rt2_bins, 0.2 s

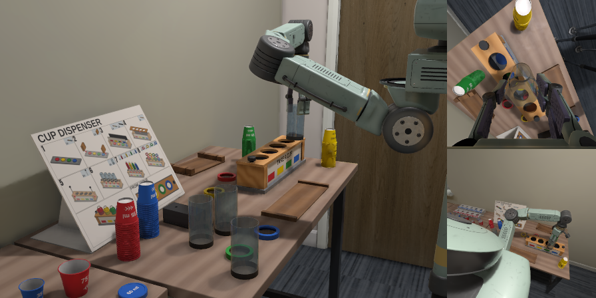R 590 -306 219, -1 6 -100, -84 54 4, 55. Base. Camera 125 1189 507, 42 -87 -26, -90 -44 -1

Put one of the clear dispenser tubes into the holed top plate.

0 150 133 128 130 123 184 158 128 128 128
